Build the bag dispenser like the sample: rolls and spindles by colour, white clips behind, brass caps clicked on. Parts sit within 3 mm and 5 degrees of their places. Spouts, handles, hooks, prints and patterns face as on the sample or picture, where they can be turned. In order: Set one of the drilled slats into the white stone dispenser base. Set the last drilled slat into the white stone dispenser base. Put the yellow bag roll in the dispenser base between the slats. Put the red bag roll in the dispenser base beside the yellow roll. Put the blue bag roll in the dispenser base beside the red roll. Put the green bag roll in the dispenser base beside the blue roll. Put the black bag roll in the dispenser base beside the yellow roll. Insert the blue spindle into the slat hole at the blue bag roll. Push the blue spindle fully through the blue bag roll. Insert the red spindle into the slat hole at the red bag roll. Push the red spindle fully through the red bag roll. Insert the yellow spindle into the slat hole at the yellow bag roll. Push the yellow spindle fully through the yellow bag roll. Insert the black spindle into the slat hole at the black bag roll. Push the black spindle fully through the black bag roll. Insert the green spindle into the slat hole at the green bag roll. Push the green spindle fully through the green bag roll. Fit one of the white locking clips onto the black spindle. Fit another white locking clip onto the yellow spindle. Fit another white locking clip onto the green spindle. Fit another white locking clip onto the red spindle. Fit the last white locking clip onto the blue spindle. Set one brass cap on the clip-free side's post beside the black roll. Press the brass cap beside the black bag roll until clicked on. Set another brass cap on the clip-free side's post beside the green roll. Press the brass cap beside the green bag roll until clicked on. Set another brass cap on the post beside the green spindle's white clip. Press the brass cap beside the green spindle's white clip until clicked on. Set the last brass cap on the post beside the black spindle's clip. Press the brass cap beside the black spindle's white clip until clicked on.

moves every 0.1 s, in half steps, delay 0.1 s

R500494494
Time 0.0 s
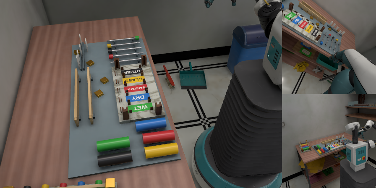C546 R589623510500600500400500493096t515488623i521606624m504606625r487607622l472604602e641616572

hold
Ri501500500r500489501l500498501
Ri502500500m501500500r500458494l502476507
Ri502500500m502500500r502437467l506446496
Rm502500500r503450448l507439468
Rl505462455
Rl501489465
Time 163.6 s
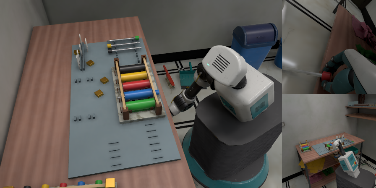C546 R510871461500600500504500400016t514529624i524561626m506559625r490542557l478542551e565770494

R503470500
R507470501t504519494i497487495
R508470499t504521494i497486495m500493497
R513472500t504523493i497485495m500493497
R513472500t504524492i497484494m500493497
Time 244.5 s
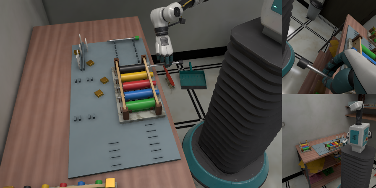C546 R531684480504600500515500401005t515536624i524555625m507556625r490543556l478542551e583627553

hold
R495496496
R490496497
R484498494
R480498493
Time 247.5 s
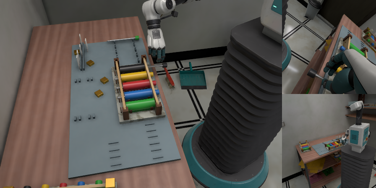C546 R526673482501600500517500401014t515533624i523561625m506561626r490540565l478539559e576617556

R552500513499498502500l501500501
R546522511
R540546508
R526558507500500500500
R513554503
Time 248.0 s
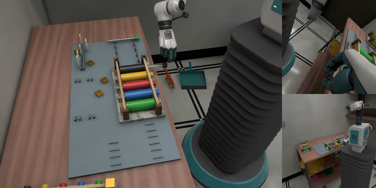C546 R536683484500600500518500402014t515533624i523561625m506561626r490540566l479539559e578606563

R497532497
R484508494
R472492492
R468486491
R468486491
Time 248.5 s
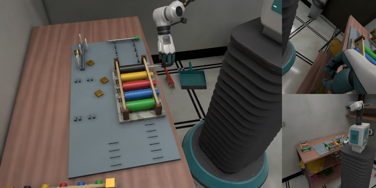C546 R531684484500600500518500402014t515533624i523561625m506561626r490540566l479539559e582619558

R468490491
R465496491m501500499
R462502492
R468502491
R477500493m500501500
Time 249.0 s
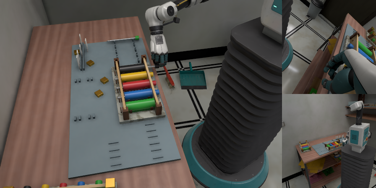C546 R522684482500600500518500402014t515533624i523561625m507561625r490540566l479539559e580628550

R481496494
R484496494m499500501
R490498497
hold
hold
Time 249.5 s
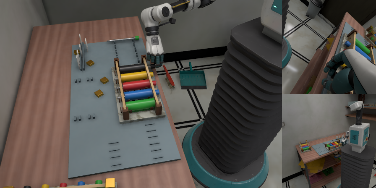C546 R519684481500600500518500402014t515533624i523561625m506561626r490540566l479539559e579631546

hold
R485498495
R471498491
R468496491
R475496492
hold
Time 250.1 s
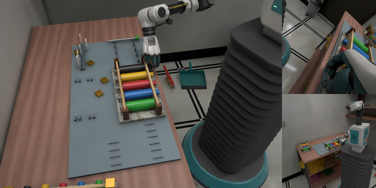C546 R514684481500600500518500402014t515533624i523561625m506561626r490540566l479539559e576635541

R495498496
Rm500501500
hold
hold
R504494498m500501500
R510488501503500500500
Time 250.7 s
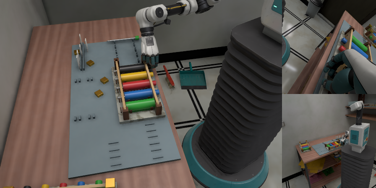C546 R514684480500600500518500402014t515533624i523561625m507561625r490540566l479539559e576635540

R510476501
R506462500498500499500
R501436498
R501418498
R501420498
